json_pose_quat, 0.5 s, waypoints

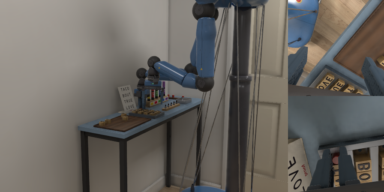R 490 -135 34, 0 0 -100, -96 28 0, 14. L 364 118 130, 5 -1 -100, 98 17 4, 94. Base. Camera -67 2035 531, 24 -95 -18, -97 -24 0
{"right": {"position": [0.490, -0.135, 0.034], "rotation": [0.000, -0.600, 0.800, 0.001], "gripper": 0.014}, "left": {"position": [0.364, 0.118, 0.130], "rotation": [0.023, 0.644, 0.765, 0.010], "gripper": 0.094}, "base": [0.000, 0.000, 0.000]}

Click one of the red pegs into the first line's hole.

{"right": {"position": [0.491, -0.135, 0.037], "gripper": 0.029}, "left": {"position": [0.365, 0.118, 0.130]}}
